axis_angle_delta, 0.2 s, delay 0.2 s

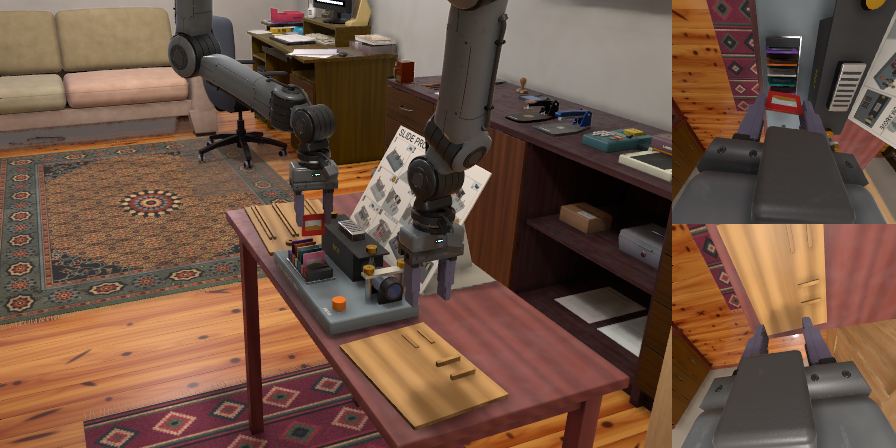R 130 -421 172, 0 -1 -100, 99 -17 0, 50. L 147 -20 164, 0 2 -100, 94 -33 0, 49. Base. Camera -540 -1175 718, 50 77 -39, 84 -54 1

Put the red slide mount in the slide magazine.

right position: -0.1 0.0 0.0; rotation: -0.25 -0.57 -0.78 0.1
left position: -0.9 -3.4 -4.2; rotation: -0.02 0.01 1.00 9.8; gripper: 4.6
base: 0.0 0.0 0.0
